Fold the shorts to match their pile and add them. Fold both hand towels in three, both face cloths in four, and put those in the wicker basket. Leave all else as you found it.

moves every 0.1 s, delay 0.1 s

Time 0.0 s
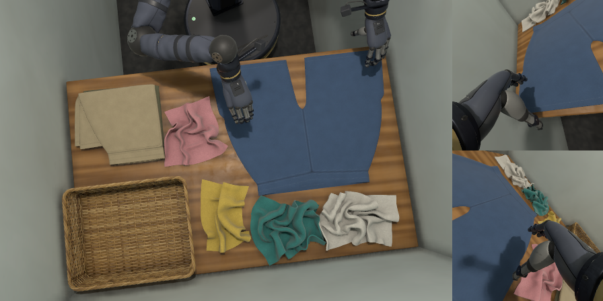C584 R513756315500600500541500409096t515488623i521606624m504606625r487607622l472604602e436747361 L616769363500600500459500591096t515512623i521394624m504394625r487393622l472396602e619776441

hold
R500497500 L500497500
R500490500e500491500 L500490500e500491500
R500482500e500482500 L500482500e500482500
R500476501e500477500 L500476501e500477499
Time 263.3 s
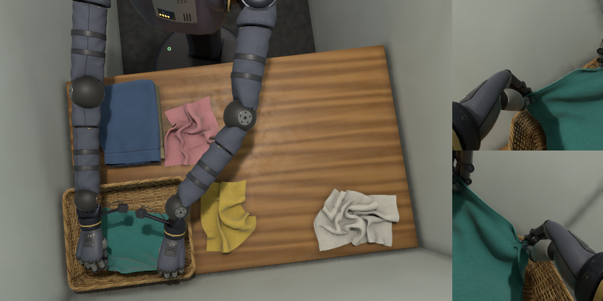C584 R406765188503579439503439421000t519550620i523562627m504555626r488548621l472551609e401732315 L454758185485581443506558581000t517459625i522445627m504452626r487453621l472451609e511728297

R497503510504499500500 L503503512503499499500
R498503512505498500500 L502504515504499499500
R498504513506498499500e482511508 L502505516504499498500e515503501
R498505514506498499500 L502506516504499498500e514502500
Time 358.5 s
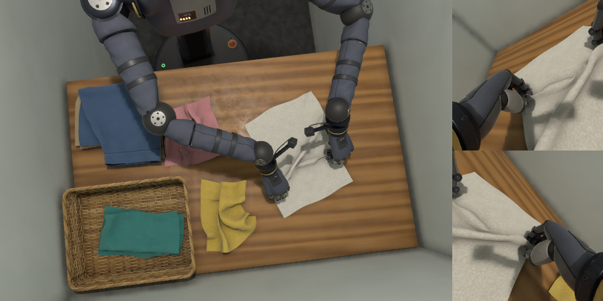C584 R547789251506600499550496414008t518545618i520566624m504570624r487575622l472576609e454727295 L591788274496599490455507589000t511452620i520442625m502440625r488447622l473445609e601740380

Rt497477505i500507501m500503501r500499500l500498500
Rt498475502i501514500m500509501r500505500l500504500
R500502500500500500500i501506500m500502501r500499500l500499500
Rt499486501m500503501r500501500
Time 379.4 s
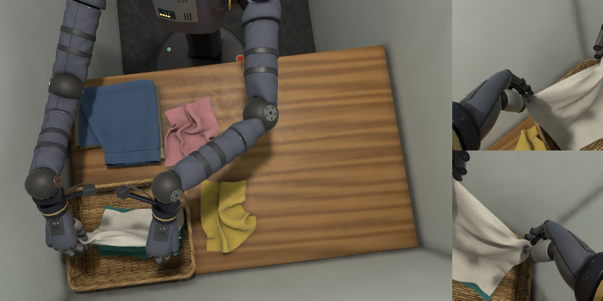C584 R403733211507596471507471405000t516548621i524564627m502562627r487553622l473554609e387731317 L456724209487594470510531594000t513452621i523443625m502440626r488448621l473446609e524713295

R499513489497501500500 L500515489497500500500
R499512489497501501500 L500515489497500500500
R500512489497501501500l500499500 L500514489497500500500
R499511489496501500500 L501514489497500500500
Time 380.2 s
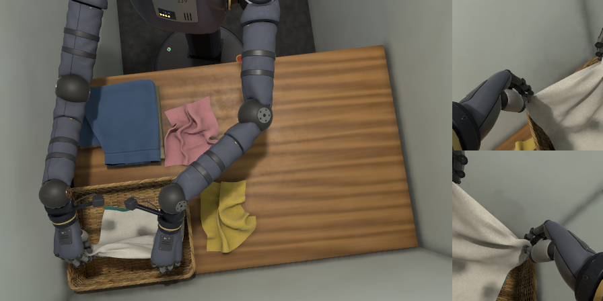C584 R402743200506592461506461408000t516548621i524564627m502562627r487553622l473553609e391733317 L456736198485591462510540591000t513451621i523443625m502440626r488448621l473446609e521720295

R500510489494501500500 L500514489496500501500
R499509489494501500500 L500514488496500501500
R499509489494502500500 L500514488495500500500
R500509489494502501500 L500514489495500500500
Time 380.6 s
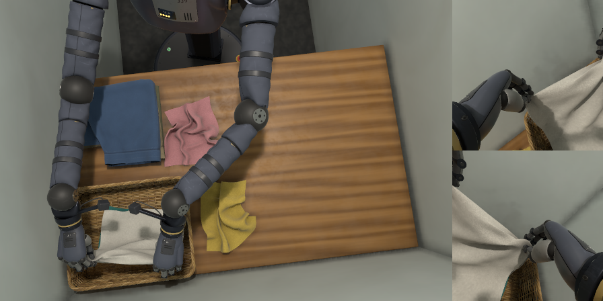C584 R402748195505588453504453412000t516548621i524565627m502562628r487553622l473553609e393734317 L455742193485589456510545589000t513451621i523443625m502440626r488448621l473446609e518722296

R500509490494502501500 L501513489496499501500
R500508489494502500500 L501513488496499501500
R500509490494501500500 L500513489496500500500
R500507492495501500500 L500511491496500500500
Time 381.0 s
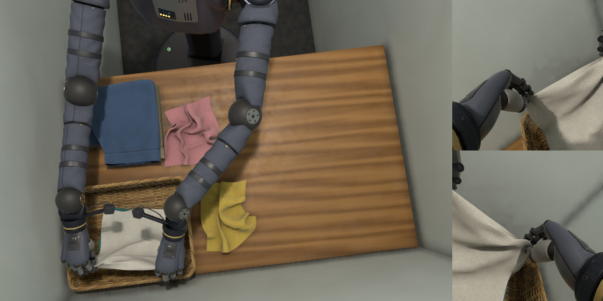C584 R402752190503584446502446416000t516549620i524565627m502562628r487553622l473553609e396733316 L455748187484586451509551586000t513451620i523443625m502440626r488448621l473446609e514724297

R499505495497501500500i495468486 L500508493
R500501497498501500500 L500504496498500500500
hold
hold
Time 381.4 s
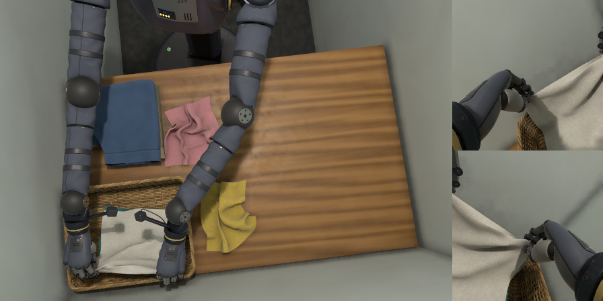C584 R402754187503581442502442419000t516549620i524565627m502562628r487553622l473553609e398731315 L455752184484584448509554584000t513451620i523443625m502440626r488448621l473446609e509725297

hold
hold
hold
hold
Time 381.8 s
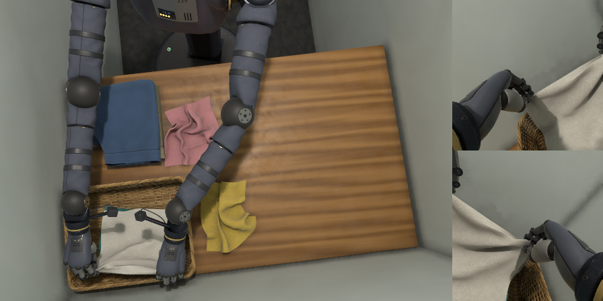C584 R402754187503581441501441419000t516549620i524565627m502562628r487553622l473553609e399731315 L455752184484583447509554583000t513451620i523443625m502440626r488448621l473446609e509725298

hold
hold
hold
hold
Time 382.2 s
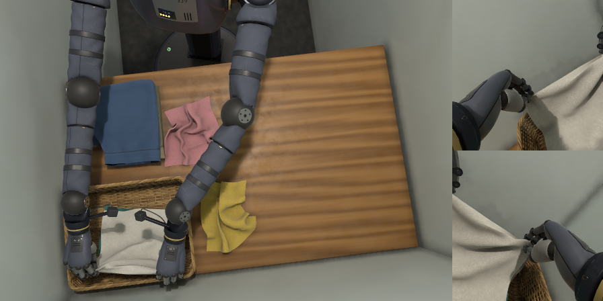C584 R402754187503581442501441419000t516549620i524565627m502562628r487553622l473553609e399731315 L455752184484583447509554583000t513451620i523443625m502440626r488448621l473446609e509725298

hold
hold
hold
hold
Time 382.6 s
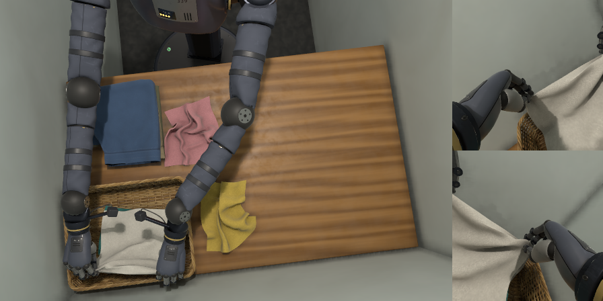C584 R402754187503581442501441419000t516549620i524565627m502562628r487553622l473553609e399731315 L455752184484583447509554583000t513451620i523443625m502440626r488448621l473446609e509725298

R500502502 L500502503501500500500
R500505504501499500500 L500505506
R499509507503499500500 L501508509502499499500
R500510509504499500500 L501508512502499499500e514507499
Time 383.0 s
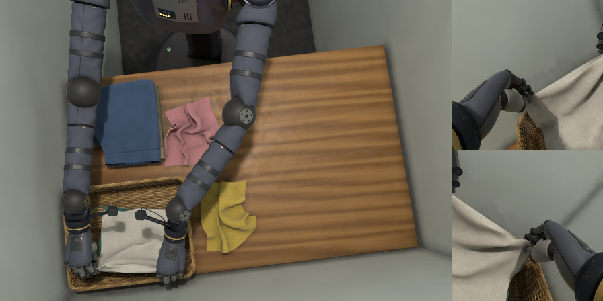C584 R402755188503581442502442419000t516549620i524565627m502562628r487553622l473553609e398733315 L455753185484584448509554584000t513451620i523443625m502440626r488448621l473446609e511726298

R500511510503500500500 L501509514503500499500
R500510511503499500500 L500510514503500499500
R500510511503499500500 L500509514
R500510511504499500500 L500508514502500499500
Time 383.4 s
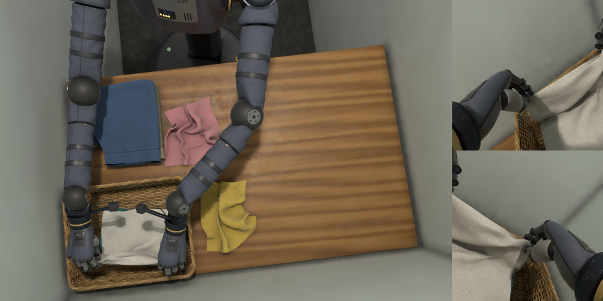C584 R402759192504584446503446416000t516549620i524565627m502562628r487553622l473553609e395739318 L456757191486586451509550586000t513451620i523443625m502440626r488448621l473446609e516730298

R500509512504499500500 L501508515503500499500
R500508512503498499500 L501507515
R500509512503498499500 L501508515502499499500
R499509512503499500500 L500508514
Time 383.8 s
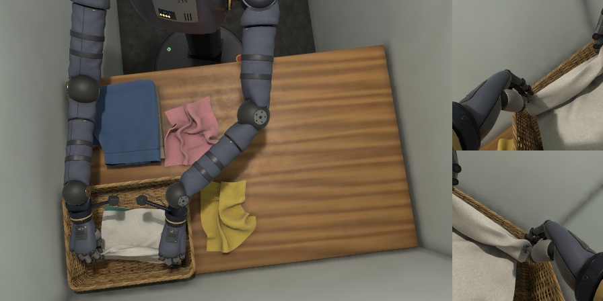C584 R402764198505587451504451413000t516549621i524565627m502562628r487553622l473553609e393744321 L456761197487587453509548587000t513451620i523443625m502440626r488448621l473446609e522734299

R499509512503499500500 L500508514502500499500
R500508512503498499500 L500509514
R500508512503498499500 L500509514502500499500
R500507511503499499500 L500510514502499499500
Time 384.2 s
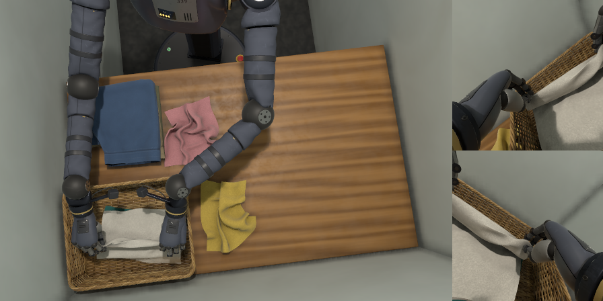C584 R402768203507589455506454411000t516548621i524564627m502562628r487553622l473553609e390749324 L456764203488589455509546588000t513451620i523443625m502440626r488448621l473446609e525737300

R500508511503499499500 L500510513502499499500e506504502
R500508510502498499500 L500510513
R500508510503498499500 L500511513501500499500
R500507510503499500500 L500512513502500498500
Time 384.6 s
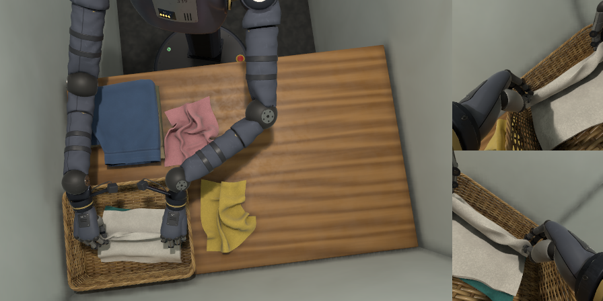C584 R402771208509590458508458410000t517548621i524564627m502562627r487553622l473553609e388752327 L456769209490590457509544590000t513451620i523443625m502440626r488448621l473446609e528740301

R500507511503499500500 L500511512
R500508510502499499500 L500510511502499499500
R500506508502499499500 L500509510
R500504506 L500506507
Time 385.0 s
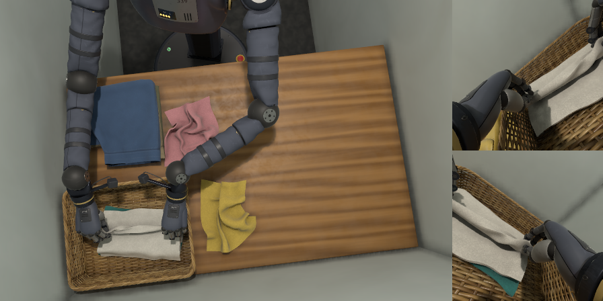C584 R402774212510592462509461408000t517548621i524564627m502562627r487553622l473553609e386755330 L456774214492591459509541591000t513451620i523443625m502440626r488448621l473446609e529743303

R500502503501499500500 L500504504
hold
L500500500
hold
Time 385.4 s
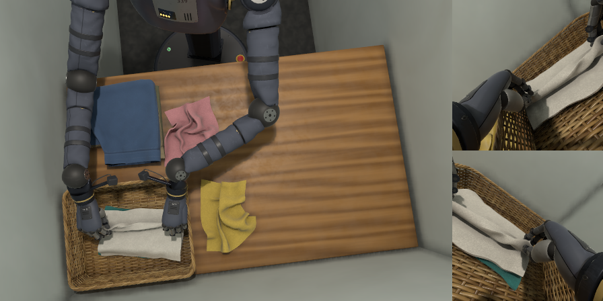C584 R402776214511592463510462408000t517548621i524564627m502562627r487553622l473553609e386756331 L456776216492591460509541591000t513451620i523443625m502440626r488448621l473446609e530744303

hold
L500500502501500499500
R500500501 L500500504
R500500502501500500500 L500501505502500500500
R499501502 L501501506502500500500r500501500
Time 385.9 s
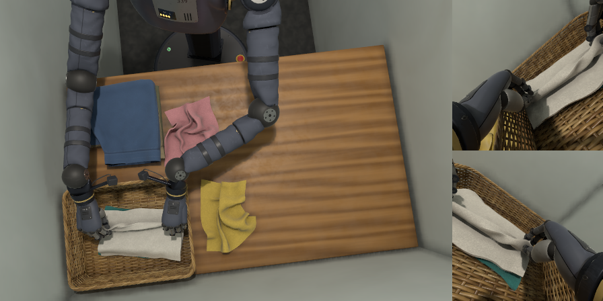C584 R403776214511592463510462408000t517548621i524564627m502562627r487553622l473553609e385756331 L456776217493592461509540591000t513451620i523443625m502440626r488448621l473446609e530744303

R500501502501500500500 L501501507502500500500
R500501503 L501501507502500500500
L500501506502500500500
R499500501501500500500 L500501504
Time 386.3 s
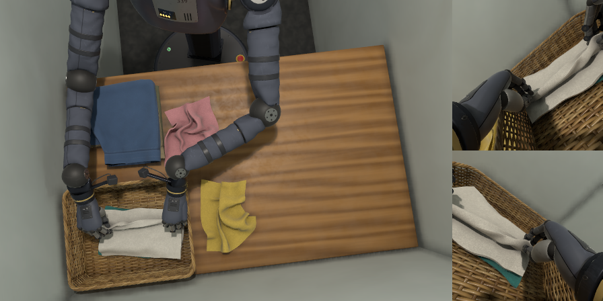C584 R403776215511593465510464407000t517548621i524564627m502562627r487553622l473553609e385757331 L456776220493593463509537592000t513451620i523443625m502440626r488449621l473446609e531745304

hold
L501500501
hold
hold
hold
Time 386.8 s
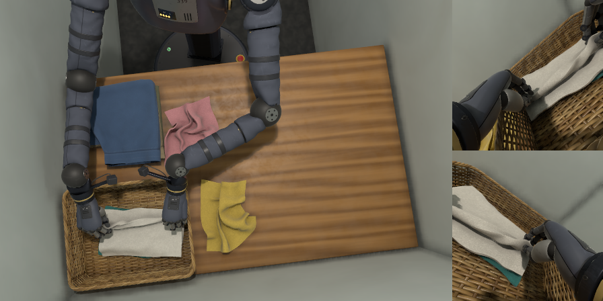C584 R402776215511593465510464407000t517548621i524564627m502562627r487553622l473553609e385756331 L456777221492593464509536593000t513451620i523443625m502440626r488449621l473446609e531745304

hold
R500500501i495469486 Lt508469480
R500500502t503523487i496475490m502485493r500501500l500502500 L500499502t506478488i497518492m502512495r500498501l499498500
R499500503t500498499i497491495m502497496r500509500l500506500 Lt503502500i498502498m502501498r500490501l500493500
R499500503t498481503i497501498m502504498r500514500l498513500 L500500502t503519504i499492500m501494499r500489500l499487500
Rt498478504i497502498m501505498r500512499l500510500 L500500502t503523504i499491500m501493499l500488500
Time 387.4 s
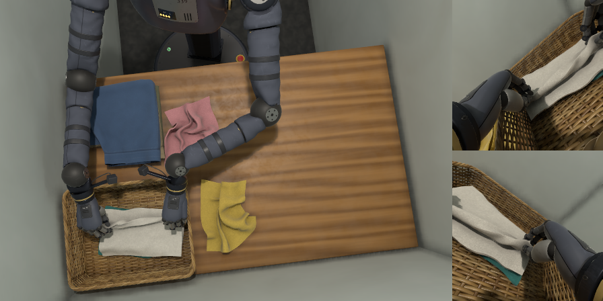C584 R402776216511593465510464407001t517547621i524565627m503562627r487555622l473555609e385757332 L456776222492593464509536593000t512452621i522442625m503440626r488446622l472444609e531745304

R500500502i498498499m501500499r500504499l500507500 L500500503501500500500t503518503i499497500m501499499l500496500
R501500505502500500500t499484501i499507500m500507500r500508500l500510500 L499500505502500499500t500513501i500493500m500494500r500491500l500492500
R501500508504500500500t500496500i500503500m500503500r500503500l500506500 L499500506504500499500t500503500i500497500m500498500r500494500l500496500
R500500508505500501500t500494500i500509500m500509500r500509500l500510500 L499499507505500499500t499507500i500490500m500491500r500489500l500489500e500495497
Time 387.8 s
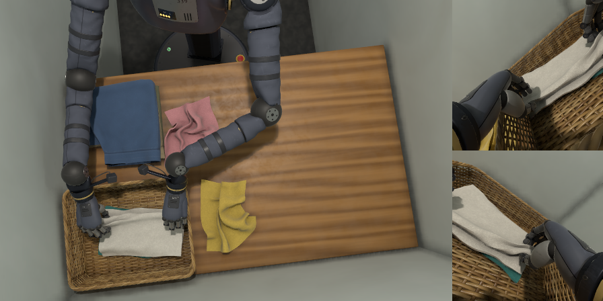C584 R402777217511594466510465407025t515525625i521565625m504566625r487566621l472567609e384757333 L456777223493594466509535593024t516473624i521435625m504435625r488437621l472434609e532745304

R500500508505500501500t501500500i500503500m500503500r500503500l501504500 L499499507505500499500t500502500i500497500m500497500r500496500l500497500e501495498
R500500508505500501500t500494500i500508500m500507500r500507500l500508500 L499500507504500499500t500508500i500492500m500492500r500491500l500492500e500496498
R500501508505500500500t500498500i500503500m500503500r500503500l500503500 L499501507504500499500t500503500i500498500m500497500r500497500l500498500e499498499
R500500508505500500500t500494500i500507500m500506500r500506500l500506500 L500501507505500499500t500507500i500493500m500493500r500493500l501493500
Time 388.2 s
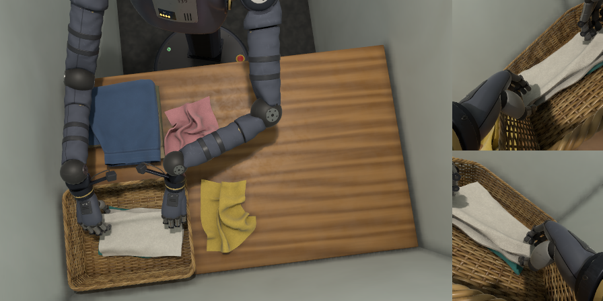C584 R402777221510596473510472404037t515521625i521573625m504573625r487574622l473576610e383757333 L455777226494596472510528595036t515479624i521428625m504428625r487427621l472425609e531743303

R501499508505500501500i500504500 L499500507505500499500
R501500508506500501500 L499500507505500499500
R500499507505500500500t500498500 L499499506504500499500
R500493505503500500500 L500493504
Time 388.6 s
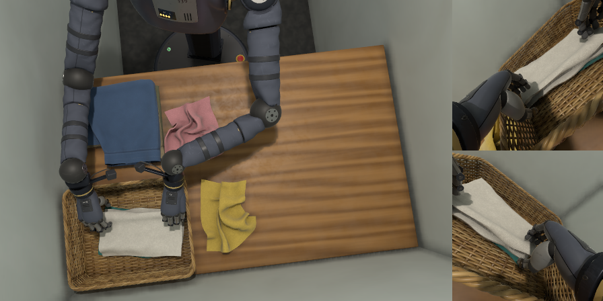C584 R402777224509598481510480403049t515515625i521579625m504579625r487579622l472581610e383757333 L455777229496598479510521597049t515485624i521421625m504421625r487421621l473419609e531743303

R500485504 L500485503501500500500
R500476503 L501476502
R500469501e494487493 L500469501
R501466498 L500466499500500501500
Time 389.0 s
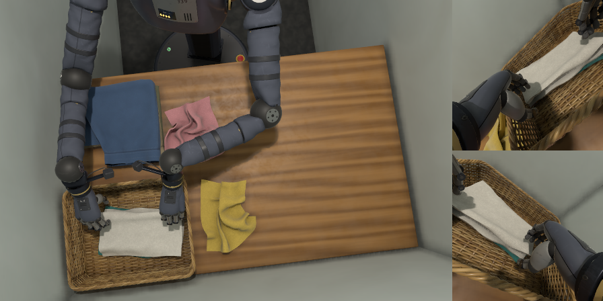C584 R402771226509598483510482402050t515514625i521579625m504579625r487579622l473581610e381755332 L455771231496598481510519598050t515485624i521421625m504421625r487420621l473418609e531741302

R502466495499500501500 L501466496500500502500
R504467492498500501500 L502467493500501502500e501483494
R505468489 L503468490499501502500e500482494
R505469488499500500500 L503468489499500502500e499483495
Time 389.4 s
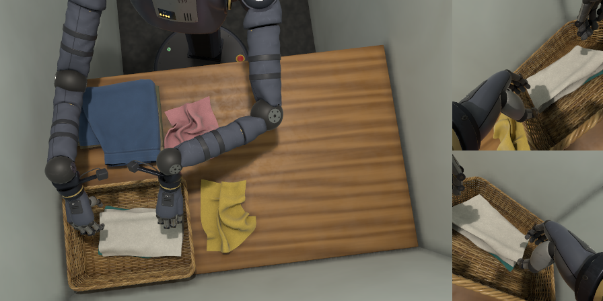C584 R403757224508598482510481402050t515514625i521579625m504579625r487579622l473581610e381748327 L455757229494598481510520598050t515485624i521421625m504421625r487420621l473418609e531734299

R505470488499500500500 L502470489500500502500e497484495
R504475491499500501500 L501475491e497486496
R503481493 L501482494500500501500
R502490496 L501490497
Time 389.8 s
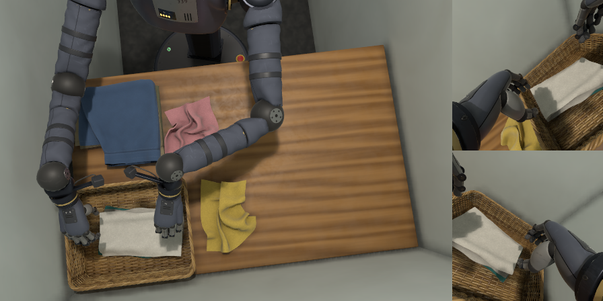C584 R405744219508598481511480403050t515514625i521579625m504579625r487579622l473581610e384739321 L456744225492598480510520597050t515485624i521421625m504421625r487420621l473418609e530727297

hold
hold
hold
hold
hold
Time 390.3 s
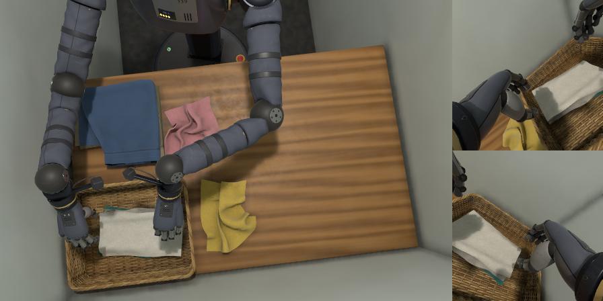C584 R406742218507598480511480403050t515514625i521579625m504579625r487579622l473581610e385737320 L456742224491598480510520597050t515485624i521421625m504421625r487420621l473418609e530726297

hold
L500501500
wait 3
L509500503m500499500l500499500
L519500505499499500500t500502500i500499500r500499500l500498500
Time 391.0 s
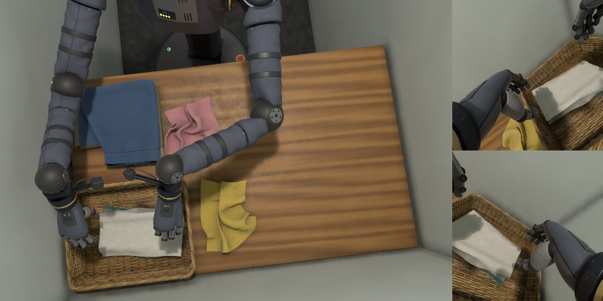C584 R406742218507598480511480403050t515514625i521579625m504579625r487579622l473581610e385737320 L456742224491598480510520597050t515485624i521421625m504421625r487420621l473418609e530726297

L531502507499498499500
L539505509500498499500t500502500i500498500m500498500r500498500l500498500
L542507510500498499500
L541509510500498499500t500502500i500498500m500498500r500497500l500499500
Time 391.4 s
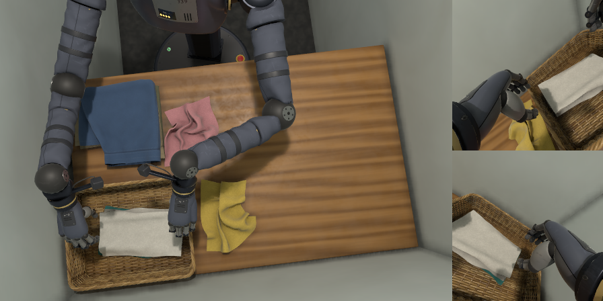C584 R406742218507598480511480403050t515514625i521579625m504579625r487579622l473581610e385737320 L468743227492597479508522597053t515487624i521420625m504420625r487419621l473416609e541729299

L540511510500498499500r500498500l500499500e537505515
L540514511500497499500t500502500i500498500m500498500r500498500l500499500
L539516511500497498500
L537519511499498498500
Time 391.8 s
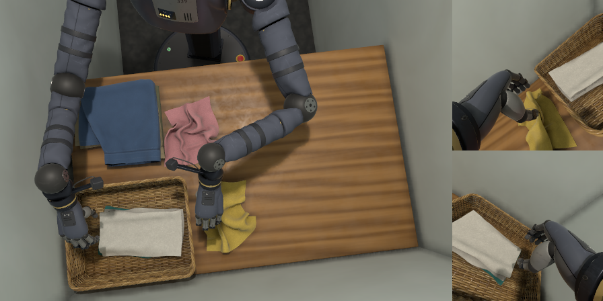C584 R405742218507598480511480403050t515514625i521579625m504579625r487579622l473581610e385737320 L486748231494597478505522597056t515489625i521418625m504418625r487417621l473415609e556732306

L534523510499498499500
L532528510500498499500
L529531510500498499500
L526533509500498499500
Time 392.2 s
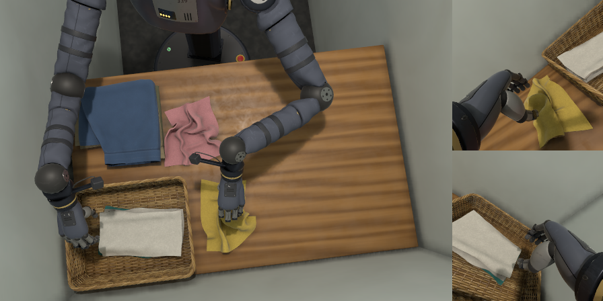C584 R406742218507598480511480403050t515514625i521579625m504579625r487579622l473581610e385737320 L501758235497597477502523597058t515489625i521417625m504417625r487416621l473414609e569736315

L524535508500498499500e519505519
L521536507500498499500
L515532505499498499500
L508527503499498499500
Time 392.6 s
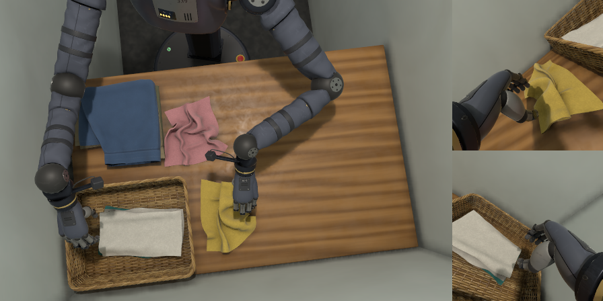C584 R406742218507598480511480403050t515514625i521579625m504579625r487579622l473581610e385737320 L512773239499597476499524597058t515489625i521417625m504417625r487416621l473414609e577739323

L503520502
L500515501
L500513500
L500513500
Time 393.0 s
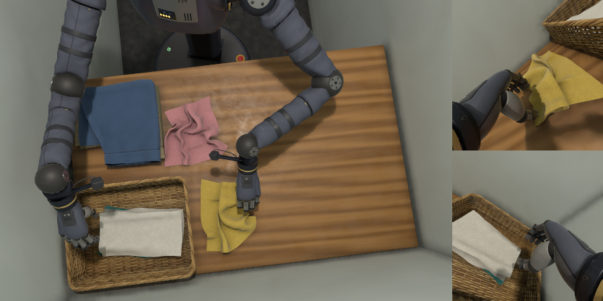C584 R406742218507598480511480403050t515514625i521579625m504579625r487579622l473581610e385737320 L514782240500597476498524597058t515489625i521417625m504417625r487416621l473414609e578743326

L500511500
L500507500
L500503501
hold
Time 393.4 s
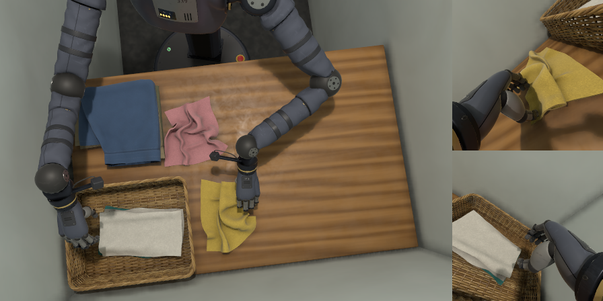C584 R406742218507598480511480403050t515514625i521579625m504579625r487579622l473581610e385737320 L514786240500597476498524597058t515490624i521417625m504417625r487416621l473414609e577745327

hold
hold
R508500502t500496500i500504500m500504500r500505500l500504500 L503502500
R517500504 L507502501t501502500
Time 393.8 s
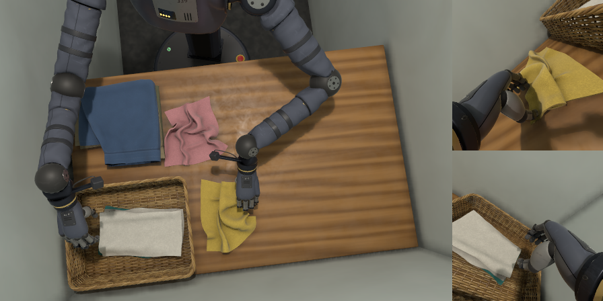C584 R406742218507598480511479403050t515514625i521579625m504579625r487579622l472582610e385737320 L514786240500597476498524597057t515489624i521417625m504417625r487416621l473414609e577745327

R528501506500499501500m500504500r500504500 L512502502t500502500
R535501508501498501500 L515502503
R539500509501498501500 L516502504
R538500509501498501500 L516502505t498503500
